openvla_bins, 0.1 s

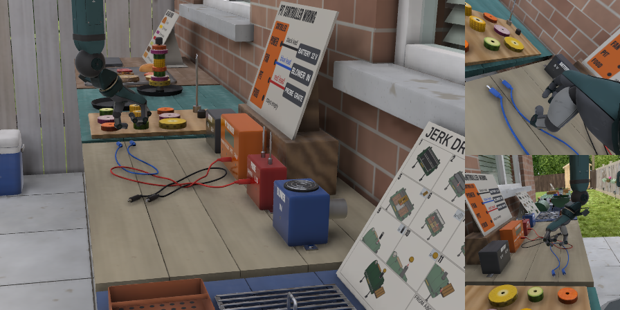R -275 -71 1917, -2 92 40, 86 -19 48, 12, tips 18 28 107, 17 67 108, 6 43 74. Base. Camera 514, 1 -96 -26

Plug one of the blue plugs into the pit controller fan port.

121 129 136 140 135 135 32 128 128 128 128 128 128 128 128 128 128 128 128
